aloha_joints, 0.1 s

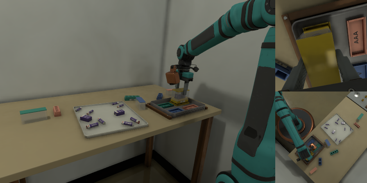R joints 9 -4 117 0 67 -111, 580 -78 78, 0 1 -100, -98 -21 0, 50. Camera -243 541 367, 88 -37 -29, -37 -93 6
[0.151, -0.075, 2.049, 0.006, 1.166, -1.938, 0.45]

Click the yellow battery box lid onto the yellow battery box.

[0.151, -0.070, 2.061, 0.006, 1.149, -1.939, 0.35]
